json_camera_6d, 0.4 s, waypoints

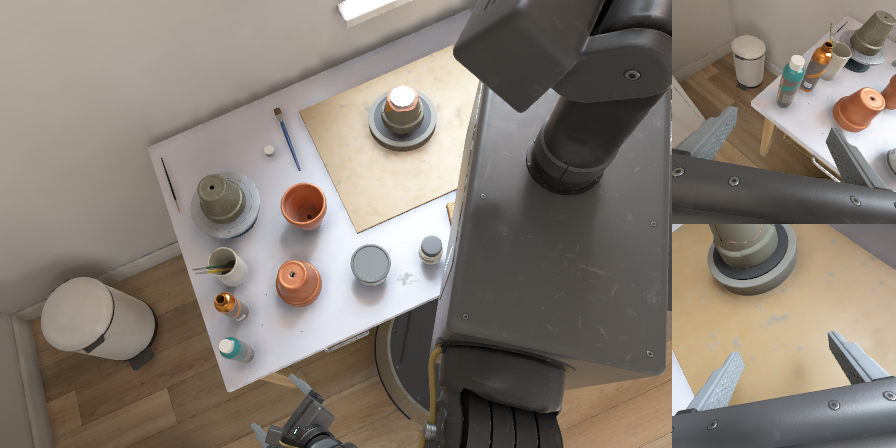R 400 -328 1275, -56 24 79, 9 -94 34, 94. L -111 339 960, -55 -22 81, 62 -76 21, 100. Base. Camera 1212, -11 -35 -93
{"right": {"position": [0.400, -0.328, 1.275], "rotation": [-0.821, -0.262, -0.507, 0.087, -0.936, 0.342], "gripper": 0.094}, "left": {"position": [-0.111, 0.339, 0.960], "rotation": [-0.569, -0.612, -0.550, 0.615, -0.760, 0.209], "gripper": 0.100}, "base": [0.000, 0.000, 0.000]}

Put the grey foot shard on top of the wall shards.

{"right": {"position": [0.560, -0.312, 1.278], "rotation": [-0.743, -0.563, -0.360, 0.507, -0.826, 0.246], "gripper": 0.094}, "left": {"position": [-0.110, 0.340, 0.959], "rotation": [-0.568, -0.611, -0.551, 0.615, -0.760, 0.209], "gripper": 0.100}, "base": [0.000, 0.000, 0.000]}
